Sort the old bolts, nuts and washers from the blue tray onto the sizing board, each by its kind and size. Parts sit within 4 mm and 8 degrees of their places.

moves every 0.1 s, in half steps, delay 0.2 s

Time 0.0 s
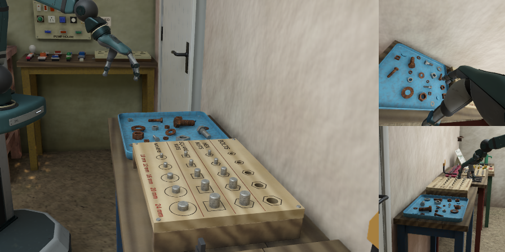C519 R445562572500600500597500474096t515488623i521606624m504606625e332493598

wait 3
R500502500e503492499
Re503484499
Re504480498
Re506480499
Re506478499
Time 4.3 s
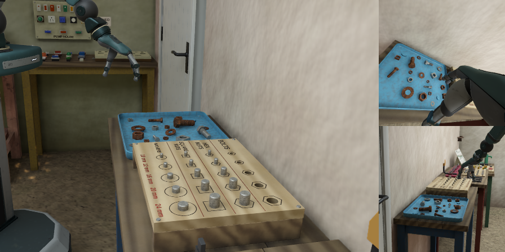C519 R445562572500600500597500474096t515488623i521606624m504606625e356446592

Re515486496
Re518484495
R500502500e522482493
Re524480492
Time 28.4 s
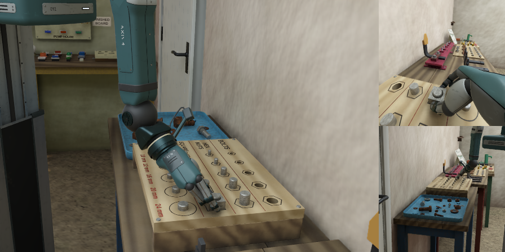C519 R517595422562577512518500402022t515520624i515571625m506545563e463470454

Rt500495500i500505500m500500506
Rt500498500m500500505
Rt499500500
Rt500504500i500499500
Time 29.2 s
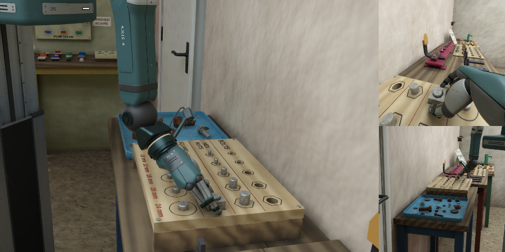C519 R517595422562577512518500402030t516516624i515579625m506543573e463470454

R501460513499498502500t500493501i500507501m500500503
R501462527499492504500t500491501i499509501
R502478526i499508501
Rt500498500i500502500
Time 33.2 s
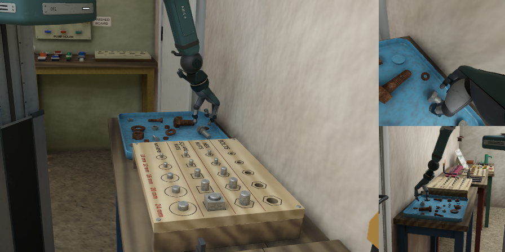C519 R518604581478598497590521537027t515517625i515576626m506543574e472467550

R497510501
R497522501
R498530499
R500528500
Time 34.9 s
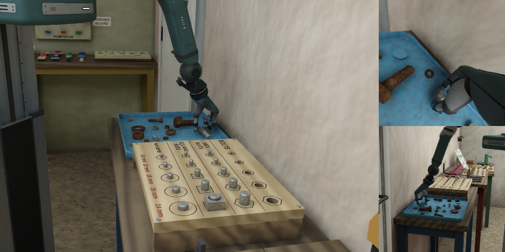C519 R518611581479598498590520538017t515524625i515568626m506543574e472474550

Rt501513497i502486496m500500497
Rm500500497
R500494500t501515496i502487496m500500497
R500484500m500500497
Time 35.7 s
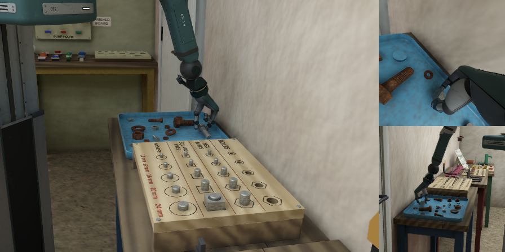C519 R518609581479598498590520538014t515525624i515566625m507544569e472471550

R497468501497480483500
R496472499496476478500t501513497m500500497
R496472499495472475500
R495474497494472474500
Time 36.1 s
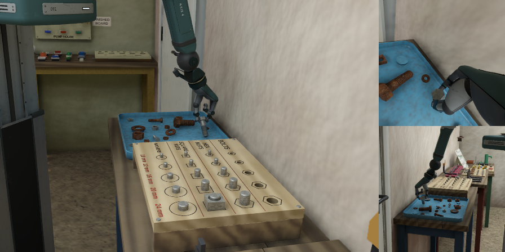C519 R517601581487599496588513546014t515526624i515566625m507544566e471463550

R497476491492474476500m500501499
R498482482488474478500
R501482474484472477500
R502484472483472479500
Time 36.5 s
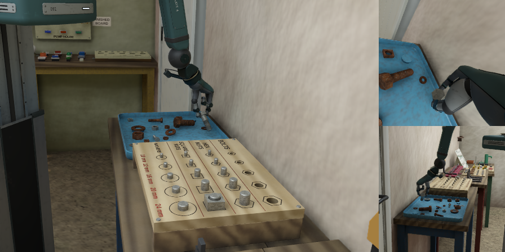C519 R517595580507599491578500563014t515526624i515566625m507544563e470459551

R501484474483474479500
R501484474483474479500
R502486472480476479500
R502488472482478480500
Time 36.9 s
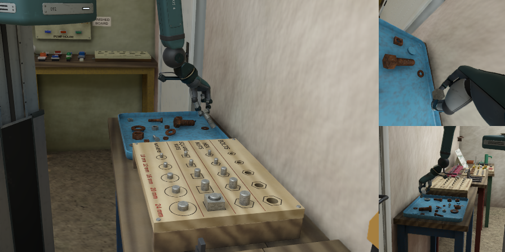C519 R518592575526595483563497577014t515526624i515566625m507545563e471456549

R501488477485482483500
R500490483487486487500
R501494488493492493500
hold
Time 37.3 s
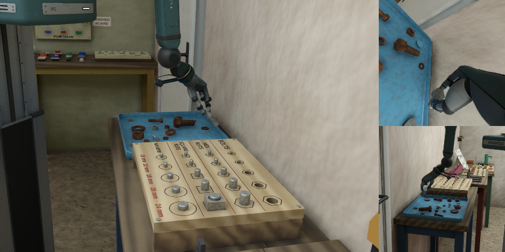C519 R519589570543587477550499587014t516526624i515566625m507545563e472455547

R499498497498500499500
hold
hold
R498498499498498496500
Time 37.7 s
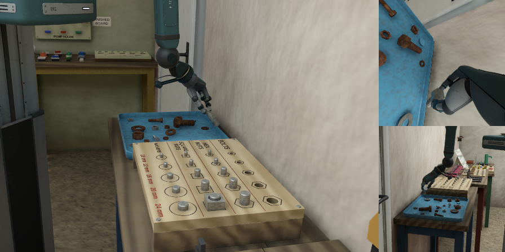C519 R520588568547585476546500589014t516526624i515566625m507545563e472454547

R498498499497494493500
R498498499495492489500
R497498501493490486500
R496496499494488484500
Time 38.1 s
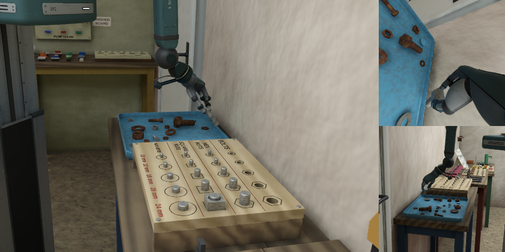C519 R519588568549584476544500590014t516526624i515566625m507545563e472455547

R497496498493490486500
R498496499495492489500
R500498500497494491500
hold
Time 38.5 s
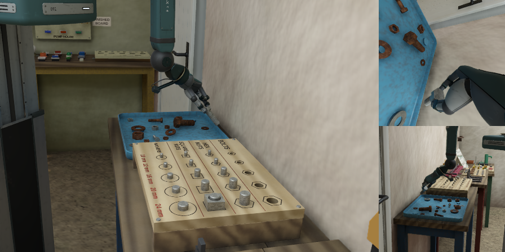C519 R519587568559577476537500593014t516526624i515566625m507545563e472457548

hold
R498498499
hold
R501498496
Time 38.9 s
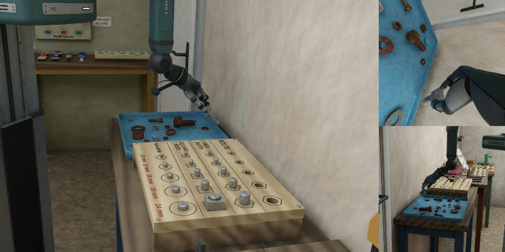C519 R519587568563574477534500594014t516526624i515565625m507545563e472458548

R503494485503506502500
R507490471506512506500
R512486453509520508500
R516484436513526509500
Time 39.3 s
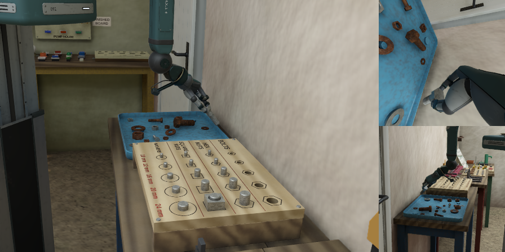C519 R519587567562575477536499593014t516526624i515565625m507545563e472457547

R519482426515530510500
R519480421515534510500
R519478419517534511500
R519480419515534510500
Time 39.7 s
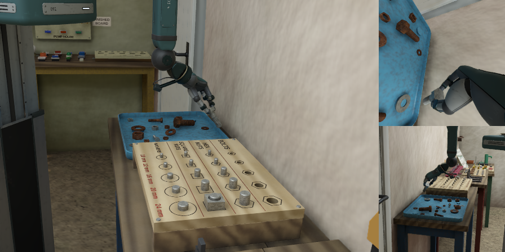C519 R522584555552581473552495585014t516526624i515565625m507545563e475453540

R520480420515534510500
R520480420516534508500
R519480419517536507500
R520480417517536507500
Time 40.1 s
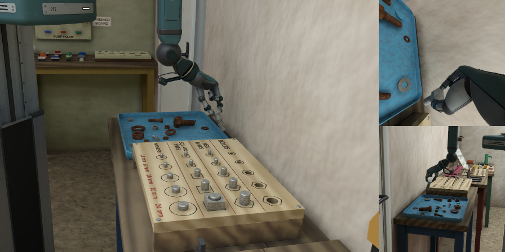C519 R526580539538588472572490568014t516526624i515565625m507545563e477447528

R520480417517534507500
R519482419515534506500
R517482417515534506500
R517484417515534506500
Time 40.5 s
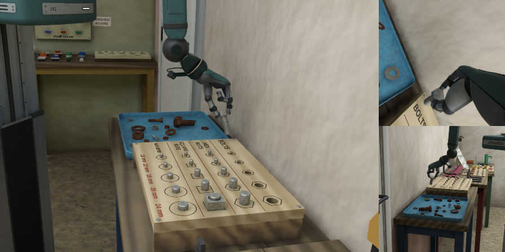C519 R530577522526593475588488546014t516526624i515565625m507545563e478443517

R517486417517536504500
R518488416517536504500
R517490415517534504500
R517492415518534502500
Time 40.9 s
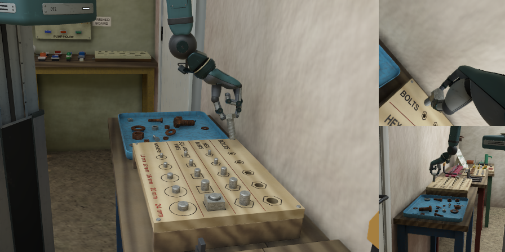C519 R534574506517597482597487520014t516526624i515565625m507545563e477440506

R515494416516534501500
R515496416516534501500
R515496414516536501500
R515498414517536500500
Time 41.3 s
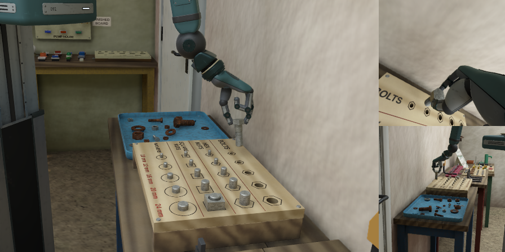C519 R537572489511599491599489493014t516526624i515565625m507545563e476439496

R515498414517536500500
R515498414517534500500
R514498411517534500500
R513498412517534500500
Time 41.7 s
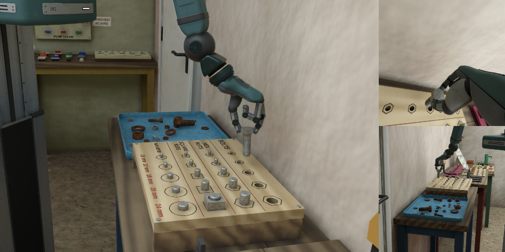C519 R541572471509600502594492466014t516526624i515565625m507545563e474441486

R513498420516530498500
R510502432511526498500
R506510451508518498500
R503518471506510499500
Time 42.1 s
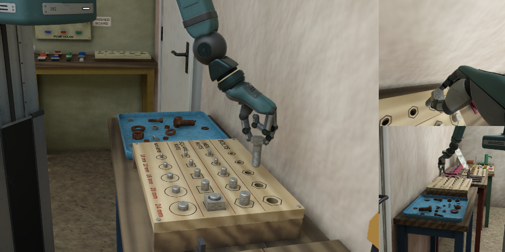C519 R545572454511599512583498444014t515526624i515565625m507545563e473445477

R500514486
hold
R498498499500500500500
hold
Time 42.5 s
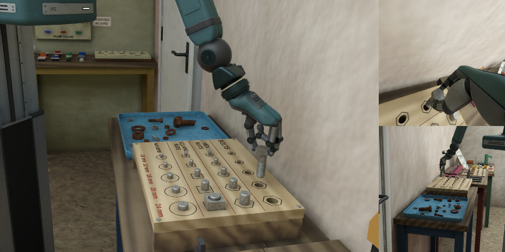C519 R546575447513598516577500436014t515526624i515566625m507545563e473449474

hold
R499504502497496501500
R501510503495492504500
R501514503494490506500
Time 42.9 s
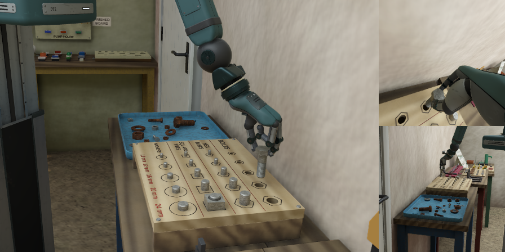C519 R546575447513598516577500436014t515526624i515566625m507545563e473450474

R502514501493490503500
R500516500494492501500
R499516502
R499514502
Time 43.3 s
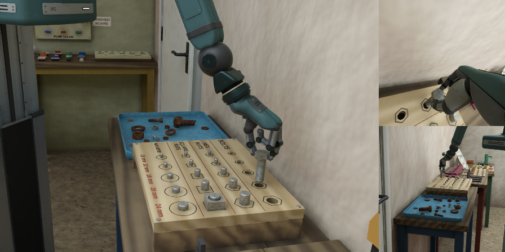C519 R546578447509599512581500441014t515526624i515566625m507545563e473452474

R500512500
hold
hold
hold
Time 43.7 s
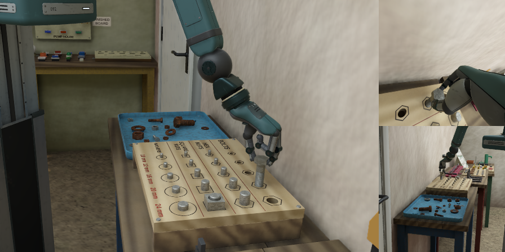C519 R546582447509599511582499443014t515526624i515565625m507545563e474455474

R500498500
R500502500
R500514500
R500528500
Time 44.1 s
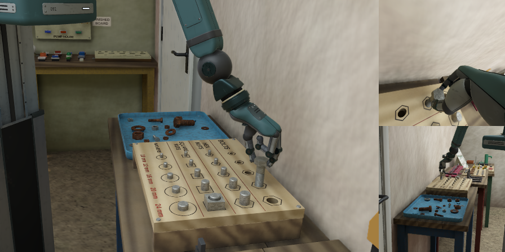C519 R546582447509599511582499443014t515526624i515566625m507545563e474455474

R500536500499498502500
R500536500496494502500
R500530500492490504500
R501522503491486506500
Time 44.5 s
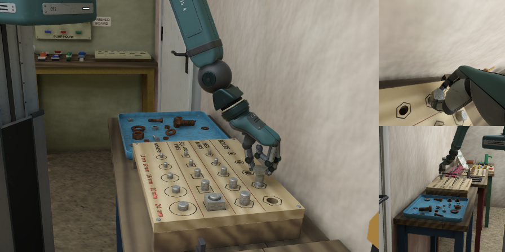C519 R546588447508599511583500444014t515526624i515566625m507545563e475460473

R501516503488482507500
R502514501488480507500
R502510501488480507500
R501506503487480505500
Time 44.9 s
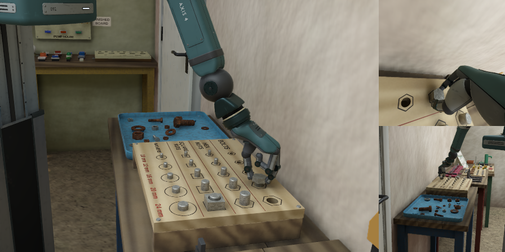C519 R546593448503600504589500454014t515526624i515566625m507545563e475465474

R501502503489484505500
R502500501493488503500
R500500500496494502500
hold
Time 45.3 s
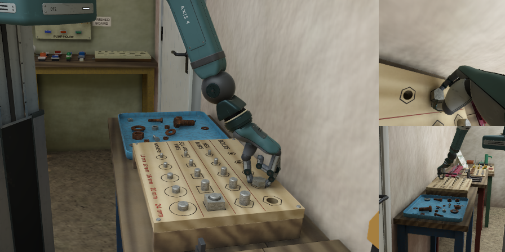C519 R546595448499600496594500466014t515526624i515565625m507545563e476467475

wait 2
Rt500507499i501493499
Rt500499500i500499500
Rt500498500i500502500
Rt500496500i500504500
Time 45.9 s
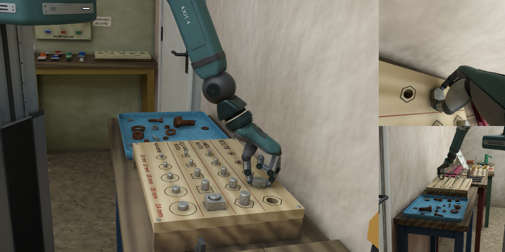C519 R546595448498600495594500467014t516525624i515566625m507545563e476468475

Rt500495500i500508500m500499503
Rt500495500m500499506
Rt500498500m500500506
Rm500500506
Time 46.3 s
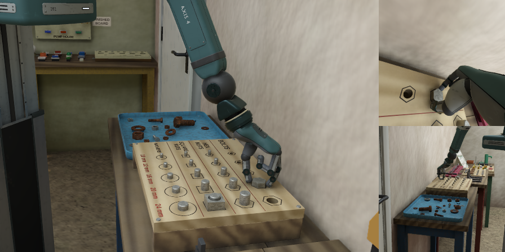C519 R546595448498600495594500467021t515521624i515570625m507544563e476467475

Rm500500506
hold
hold
R499484502t500492500i500508500
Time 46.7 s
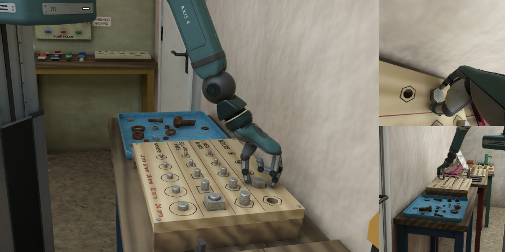C519 R546595448498600495594500467025t515519624i515574625m507543572e476467475

R499472509
R497472527501498498500
R490484547501494498500t500497500
R486490570503492499500i500501500
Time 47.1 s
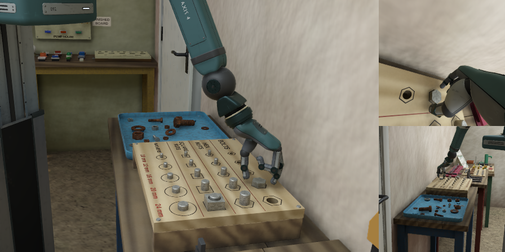C519 R546592448498600495594500467033t515514624i515580626m507544574e476464475

R484494588503490499500
R481494600503488499500
R480494605503486499500
R482496606504486501500
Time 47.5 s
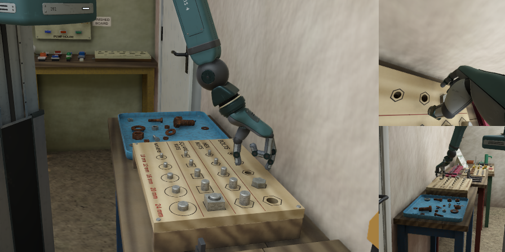C519 R543589462499600496596499472037t515511624i515582625m507544574e477458481

R482498606504486501500
R480498607504486501500
R482498606503484499500
R482502606503484499500
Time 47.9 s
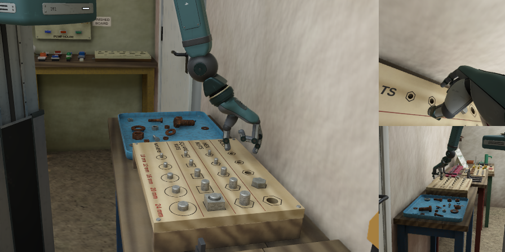C519 R539589484500600498598500482037t515511624i515582625m507544574e479453492

R480504607504484501500
R480508607504484501500
R480512607504484501500
R482520606504484501500
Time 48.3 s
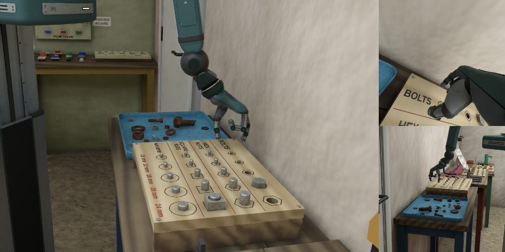C519 R534589506500600501600500494037t515511624i515582625m507544574e480452504

R483526604504482501500
R481530603503482499500
R481536600504484501500
R484540588504486501500
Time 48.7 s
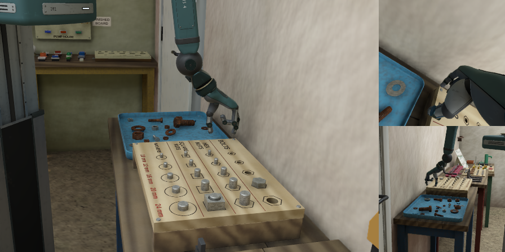C519 R530593528500600503600500507037t515511624i515582625m507544574e481455518

R485542572503488499500
R490542547503492499500
R496540524
R499526509
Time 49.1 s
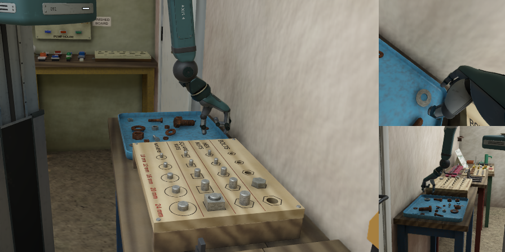C519 R526601546499600505598500518037t515511624i515582625m507544574e480463529

hold
hold
hold
R501512498
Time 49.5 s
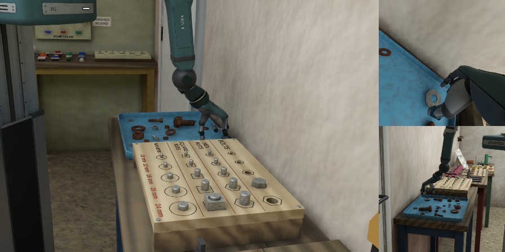C519 R526607549499600506598500519037t515511624i515582625m507544574e480469531

R501526498
R501530498
R500524500
R500512500
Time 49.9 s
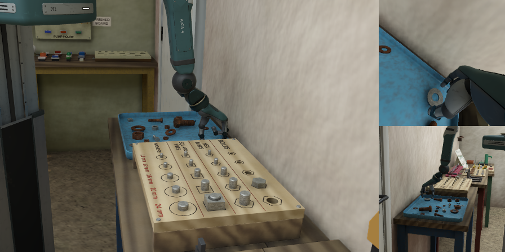C519 R526610549499600506598500519037t515511624i515582625m507544574e480471531

hold
hold
Rt500505500i500495500
hold
Rt500505500i500495500
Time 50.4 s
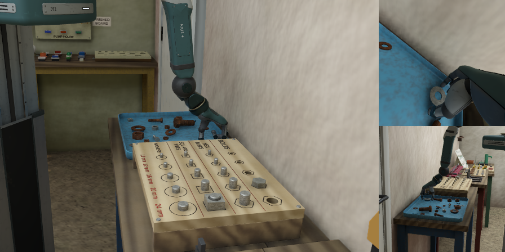C519 R526613549499600506598500519037t515511624i515582625m507544574e480474531

Rt500504500i500495500
Rt500504500i500495500
Rt500504500i500495500
Rt500502499i500497499
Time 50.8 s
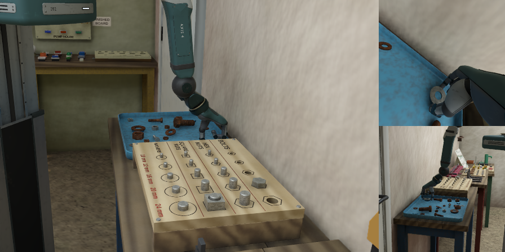C519 R526612549499600506598500519028t515516625i515576626m507544574e480474531

Rt501507499i501493499m500500497
hold
R500492500t501509499i501492499m500500497
R500482500t500509499m500500497
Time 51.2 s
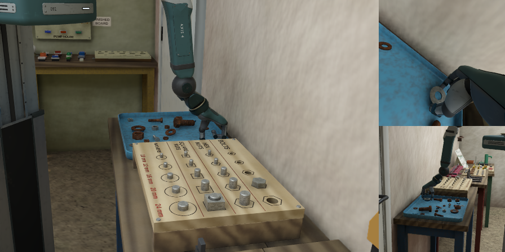C519 R526612549499600506598500519027t515517624i515574625m507544572e480474531

R500474500m500500497
R500468500m500500497
R500466500
R500470500t501508499m500500497
